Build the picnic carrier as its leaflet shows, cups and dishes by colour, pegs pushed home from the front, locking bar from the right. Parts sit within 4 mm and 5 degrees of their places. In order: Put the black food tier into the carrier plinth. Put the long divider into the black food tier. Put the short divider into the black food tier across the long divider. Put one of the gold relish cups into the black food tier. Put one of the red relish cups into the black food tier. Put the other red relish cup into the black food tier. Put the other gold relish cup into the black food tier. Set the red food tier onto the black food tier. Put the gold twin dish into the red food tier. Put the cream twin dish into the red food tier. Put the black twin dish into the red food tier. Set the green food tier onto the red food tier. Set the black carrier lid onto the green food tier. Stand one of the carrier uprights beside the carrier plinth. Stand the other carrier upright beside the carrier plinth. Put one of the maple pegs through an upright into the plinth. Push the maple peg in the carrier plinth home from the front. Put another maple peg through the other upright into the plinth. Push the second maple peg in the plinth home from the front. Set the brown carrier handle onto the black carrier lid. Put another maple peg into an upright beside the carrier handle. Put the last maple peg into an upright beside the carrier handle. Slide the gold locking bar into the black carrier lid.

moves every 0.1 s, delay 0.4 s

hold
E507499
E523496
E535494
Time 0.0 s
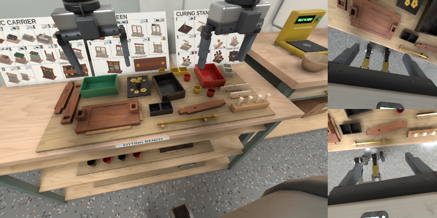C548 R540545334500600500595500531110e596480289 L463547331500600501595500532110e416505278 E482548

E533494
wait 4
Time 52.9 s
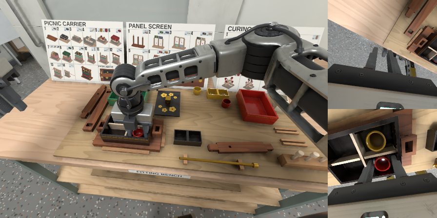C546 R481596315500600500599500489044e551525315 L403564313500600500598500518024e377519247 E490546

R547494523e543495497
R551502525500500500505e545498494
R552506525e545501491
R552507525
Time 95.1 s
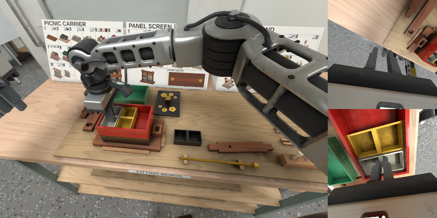C546 R459588324499600500490500400007e530521310 L403564313500600500598500518024e377520247 E490546

hold
R500498500
R500493500
R500486500
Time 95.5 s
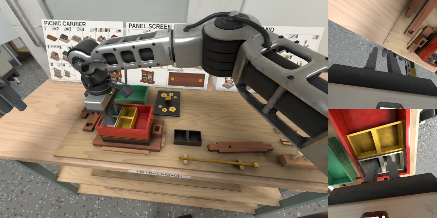C546 R459588324500600500490500400024e529521310 L403564313500600500598500518024e377520247 E490546

R501474501
R505466503
R522472509
R541484517500500500526
R551495522
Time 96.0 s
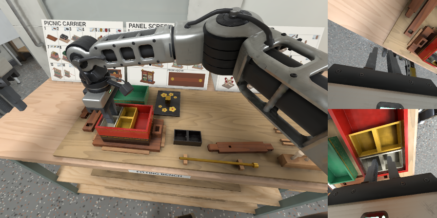C546 R459585324499600500490500400024e530520310 L403564313500600500598500518024e377520247 E490546

R554502522
R554504522e548498503
R554505523
R554504523
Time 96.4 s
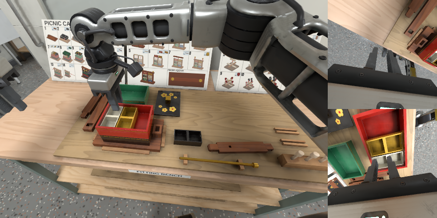C546 R469573328499600500490500400025e540514312 L403564313500600500598500518024e377520247 E490546

R555505522
R555505522
R554504523
R554504523500499499500
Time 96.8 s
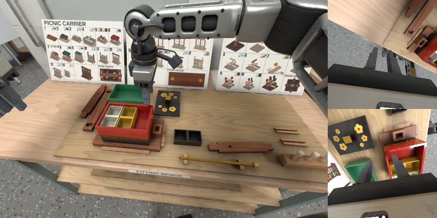C546 R496575339499600500490500400050e566514313 L403564313500600500598500518024e377520247 E490546

R553505522
R548504520
R541503517e519502491
R529502512e513500493
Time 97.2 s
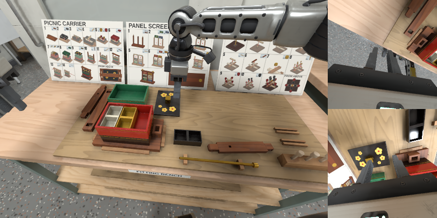C546 R517576348499600500490500400050e579515311 L403564313500600500598500518024e377520247 E490546

R517501507e507499496
R508501504
hold
hold
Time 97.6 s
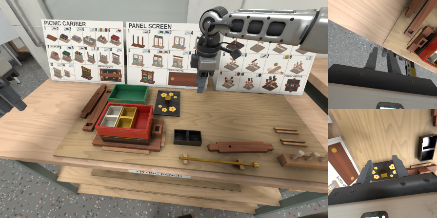C546 R538578356500600500491500400050e590517306 L403564313500600500598500518024e377520247 E490546

hold
B500500495
B500500482
L501500501 B500500464
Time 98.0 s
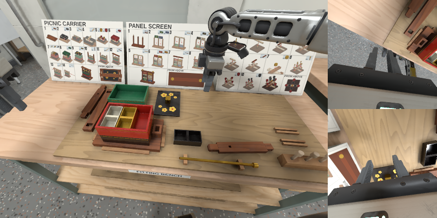C546 R543579358500600500491500400050e592518306 L403564313500600500598500518024e377520247 E490546

R502500499 B500500449
B500500441
L501500500 B500500440
B500500446
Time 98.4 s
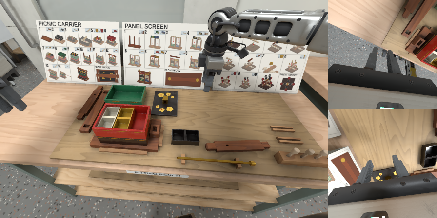C546 R543579358500600500491500400050e592518306 L404564314500600500598500517024e377520247 E490546

L500500500 B500500458
B500500476
R499500500 L499500499
R498500501 L498500499
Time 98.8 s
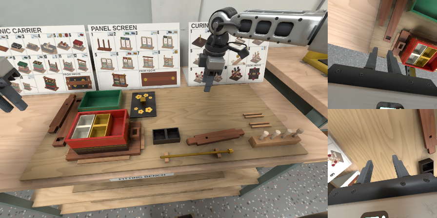C546 R543579358500600500491500400050e590517307 L404564314500600500598500518024e376520245 E490546

hold
R500500500
hold
hold
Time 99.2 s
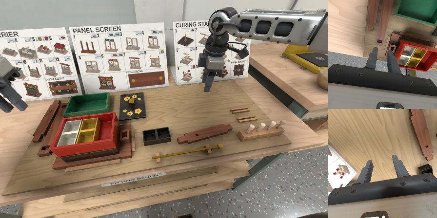C546 R543579358500600500491500400050e592517306 L404564313500600500598500518024e377520247 E490546

L506500500
L514500501
L528500501
L540500502
L549500502
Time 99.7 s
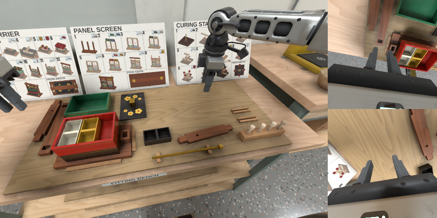C546 R543579358500600500491500400050e592517306 L403564313500600500598500518024e377520247 E490546

L555500503
L558500503e520491532
L559500502
L559499502
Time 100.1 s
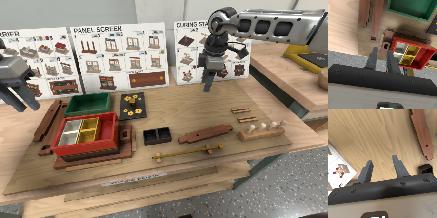C546 R543579358500600500491500400050e592517306 L418564314500600500598500518024e380519255 E490546

L558501502
L557506503500499500500
L556512503
L553521502e536504528
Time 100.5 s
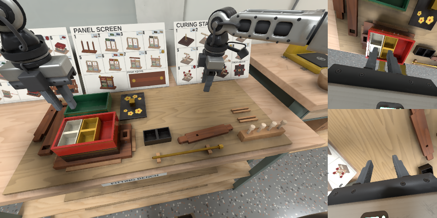C546 R543579358500600500491500400050e592517306 L443563315500600500598500518024e391515270 E490546

L549530502e536510525
L545536502e536514522
L541540502
L536537502
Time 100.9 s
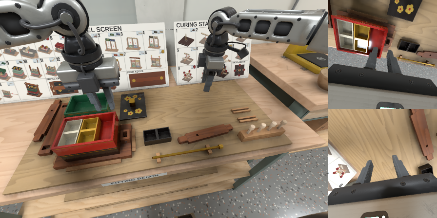C546 R543579358500600500491500400050e592517306 L465566316500600500598501519024e403515281 E490546

L530531501
L521522501
L513514501
L506506500
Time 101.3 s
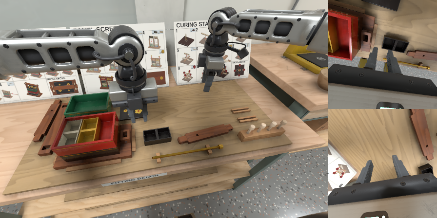C546 R543579358500600500491500400050e592517306 L488583317500600499598501518024e422523292 E490546

hold
hold
hold
hold
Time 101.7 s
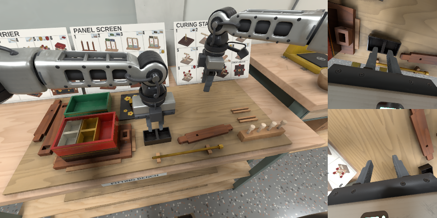C546 R543579358500600500491500400050e592517306 L496592317500600500598500518024e429527294 E490546

L499506501
L499513501
L500520500
L500523500
L500519500
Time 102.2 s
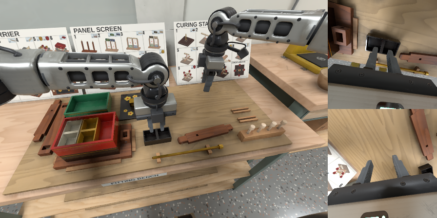C546 R543579358500600500491500400050e592517306 L496592317500600500598500518024e428527294 E490546

L500512499
L500506500
L500503500500500500476
hold
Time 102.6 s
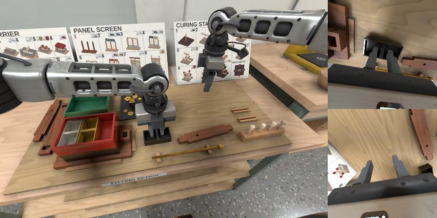C546 R543579358500600500491500400050e592517306 L496600317500600500598500518024e429531294 E490546

hold
hold
L500499500
L500494500
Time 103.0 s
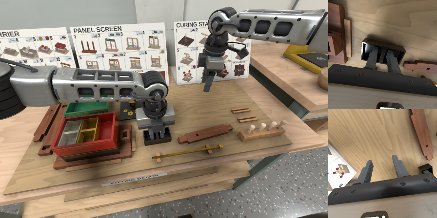C546 R543579358500600500491500400050e592517306 L496603317500600500598500518007e429533294 E490546

L500486500500499500500
L497475500500494500500
L492467500500487500500
L488463499500478500500
L485462498499472500500
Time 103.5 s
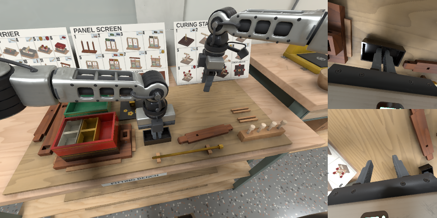C546 R543579358500600500491500400050e592517306 L496602317500600500598500518007e429531294 E490546

L483462498499469500500
L482464498500468501500
L480469497500468501500
L476475497500469500500
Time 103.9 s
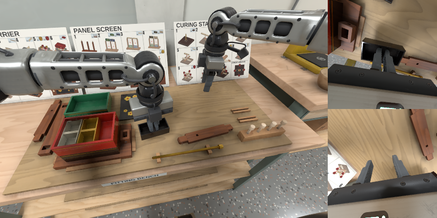C546 R543579358500600500491500400050e592517306 L493589317500600500593500537007e425525293 E490546

L470485496500469500500e474488485
L465495495499468500500e472493483
L462503495499468501500
L462509495499469501500
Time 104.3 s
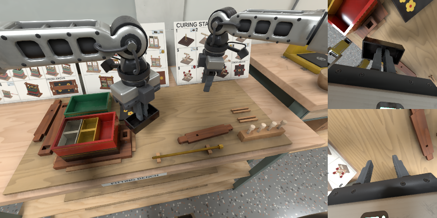C546 R543579358500600500491500400050e592517306 L484572316500600500560500580007e415516288 E490546

L467511496500472500500
L473512497500477500500
L481510497500484501500
L488506498500490501500
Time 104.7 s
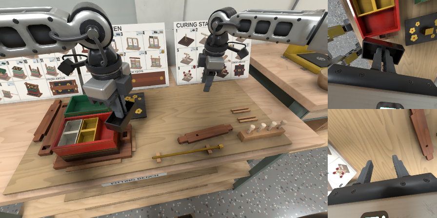C546 R543579358500600500491500400050e592518306 L470570314500600500522500597007e405514282 E490546

L495502499500495500500
hold
hold
L500501501
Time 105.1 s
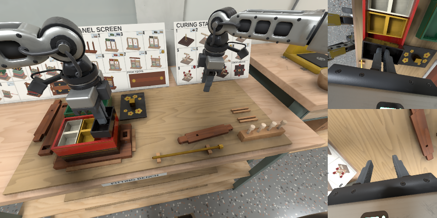C546 R543579358500600500491500400050e592517306 L458575312500600500485500599007e395517275 E490546

L500503501501500499500
L500506500
L500509500501500499500
L500514500
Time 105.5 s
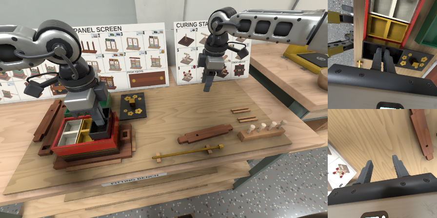C546 R543579358500600500491500400050e592517306 L457576312501600500483500599007e395517275 E490546

L500518500
L500516500
L500512500
L500507500
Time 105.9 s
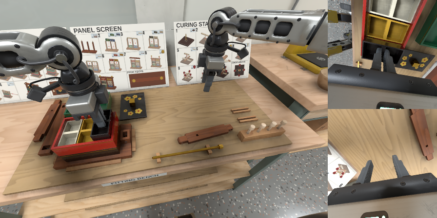C546 R543579358500600500491500400050e592517306 L457579312502600501483499598007e394518274 E490546

L500504500
hold
hold
L500501500500500500517
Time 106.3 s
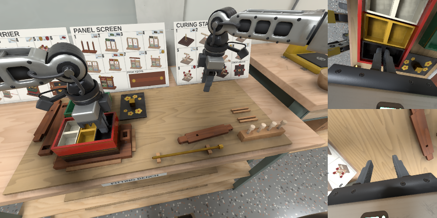C546 R543579358500600500491500400050e592517306 L457585312502600501483499598007e394522275 E490546

hold
hold
hold
L500499500
L500494500
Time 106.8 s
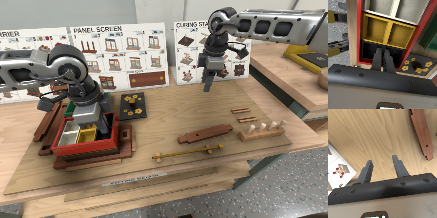C546 R543579358500600500491500400050e592517306 L457586312502600501483499599024e394522275 E490546

L500486500
L499475500e499485497
L496467503
L484470515
L470480528
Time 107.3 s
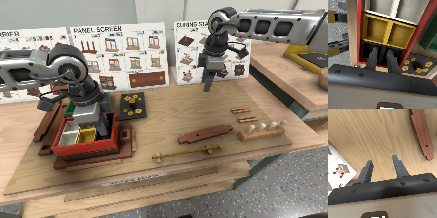C546 R543579358500600500491500400050e592517306 L457585312502600501483499598024e394522275 E490546

L462493536499500501500
L461504538
L462517536
L465527533
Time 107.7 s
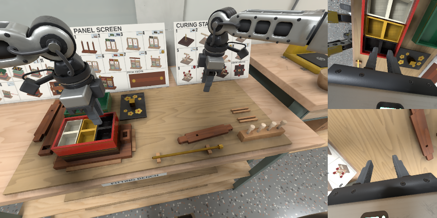C546 R543579358500600500491500400050e592518306 L453573315502600501483499598024e393516273 E490546

L472533527
L480533520500501501500
L487526513
L492516507
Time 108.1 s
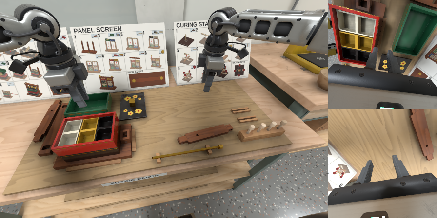C546 R543579358500600500491500400050e592518306 L435575333501600500483500598024e393520274 E490546

L496507503
L499502501
hold
hold
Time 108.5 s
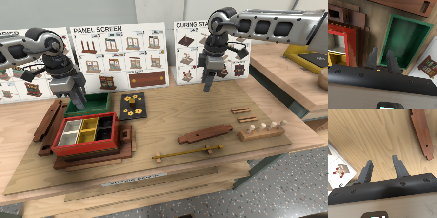C546 R543579358500600500491500400050e592517306 L427587340501600499484501599024e395525276 E490546

L500506500
L500512500500499501500
L501519499
L501523499e501505501
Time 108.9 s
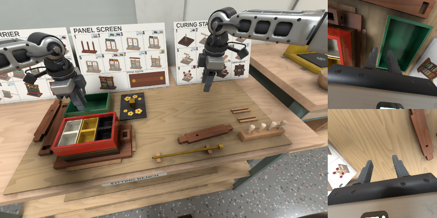C546 R543579358500600500491500400050e592518306 L426589341500600500484500599024e395526276 E490546

L500519500501500500500e501504501
L500511501
L500506500
L500503500500500500476
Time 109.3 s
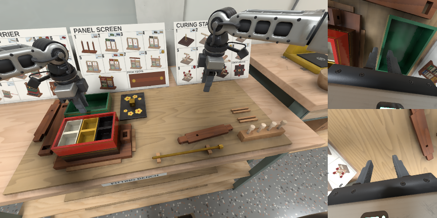C546 R543579358500600500491500400050e592518306 L427595341500600500483500598024e396528277 E490546

hold
hold
hold
L500499500
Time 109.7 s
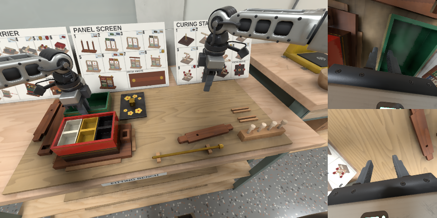C546 R543578358500600500491500400050e592517306 L426599341500600501483499598024e396529277 E490546

L500493500
L500483499
L502468497
L504455492
L509448483
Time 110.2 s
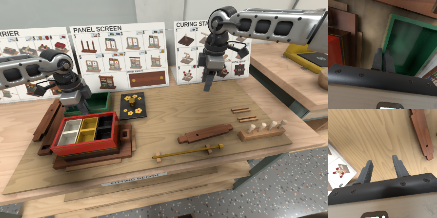C546 R543578358500600500491500400050e592517306 L427599341500600500483499598005e396529277 E490546

L513448473
L517453464
L520462456
L524480450
